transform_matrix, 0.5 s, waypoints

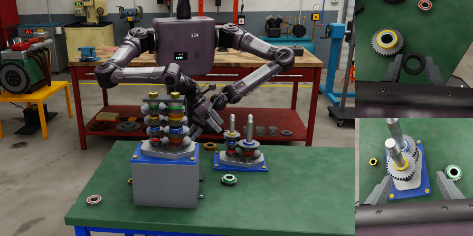R 500 51 182, 25 61 -76, 93 -37 1, 79. L 330 -35 64, 22 -70 -68, -95 -30 0, 39. Base. Camera 1747 -346 719, -92 16 -36, 18 98 -2
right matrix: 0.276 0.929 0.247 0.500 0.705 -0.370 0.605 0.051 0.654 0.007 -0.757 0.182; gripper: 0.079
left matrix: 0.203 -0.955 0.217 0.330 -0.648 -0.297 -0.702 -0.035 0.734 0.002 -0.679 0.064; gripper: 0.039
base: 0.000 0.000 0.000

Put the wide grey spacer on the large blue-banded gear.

right matrix: 0.270 0.933 0.239 0.476 0.707 -0.361 0.608 -0.106 0.653 0.005 -0.757 0.173; gripper: 0.052
left matrix: 0.203 -0.953 0.227 0.377 -0.647 -0.304 -0.699 0.019 0.735 -0.005 -0.678 0.156; gripper: 0.000
